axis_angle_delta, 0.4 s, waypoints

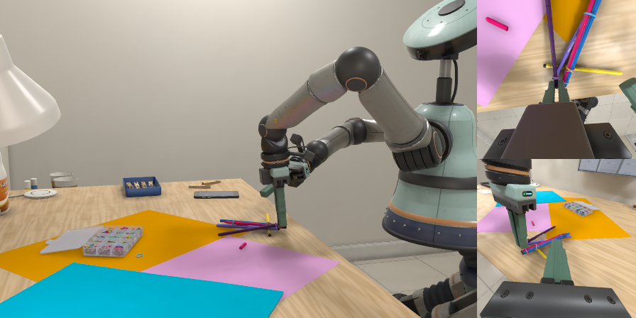R 416 275 80, 24 90 -36, 96 -26 -2, 0. L 336 343 33, -9 -7 -99, 65 -76 0, 6. Camera -229 1531 417, 49 -85 -17, -87 -50 0

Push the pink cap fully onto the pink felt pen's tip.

right position: 0.0 0.0 0.0
left position: 0.0 0.0 0.0; gripper: 0.0
